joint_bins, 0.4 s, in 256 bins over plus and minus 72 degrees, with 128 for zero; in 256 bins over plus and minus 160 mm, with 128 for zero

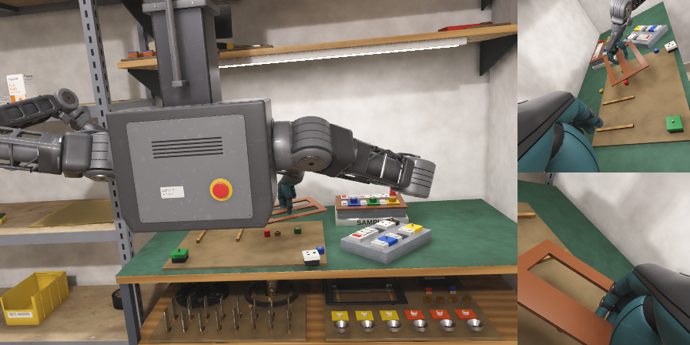R joints 46 57 -58 129 42 -72 46, 465 -155 111, 0 0 -100, 94 35 0, 32, tips 15 24 124, 23 71 126, 6 70 125, -10 43 56. L joints 63 117 -47 127 136 -70 -46, 321 382 329, 1 1 -100, -51 86 0, 96, tips 15 12 123, 21 -106 124, 4 -106 125, -13 -107 122. Torso joints 378. Base. Camera -924 -256 538, 97 13 -21, 12 -99 -8

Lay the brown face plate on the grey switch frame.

119 165 136 130 159 161 96 45 127 124 130 128 130 128 128 129 128 128 128 128 128 128 128 128 128 128 128 255 128 128 128 128 128 128 128 128 128 128 128 128 128 128 128 128
